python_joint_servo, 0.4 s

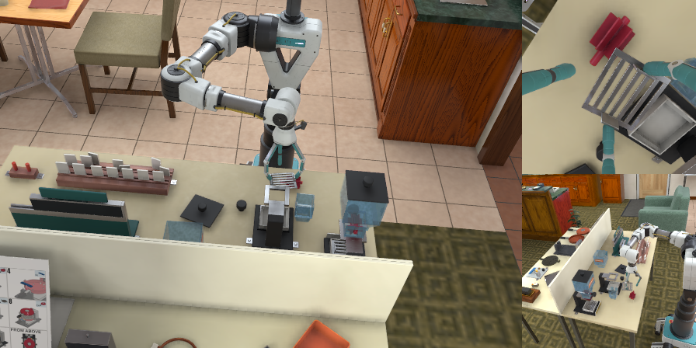R joints 95 25 -91 107 -94 86 -111, 448 33 95, 7 5 -100, 97 23 8, 89, tips 0 -50 200, 45 25 200, -45 25 199. Torso joints 292. Camera 1705 33 1357, -70 -4 -71, -12 99 6
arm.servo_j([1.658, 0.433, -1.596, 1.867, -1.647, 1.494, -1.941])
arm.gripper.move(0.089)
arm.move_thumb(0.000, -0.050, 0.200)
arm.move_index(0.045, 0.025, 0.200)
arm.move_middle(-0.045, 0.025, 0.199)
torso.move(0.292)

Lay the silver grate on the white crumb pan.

arm.servo_j([1.636, 0.416, -1.605, 1.598, -1.656, 1.466, -2.039])
arm.gripper.move(0.075)
arm.move_thumb(0.000, -0.050, 0.199)
arm.move_index(0.034, 0.024, 0.199)
arm.move_middle(-0.035, 0.023, 0.199)
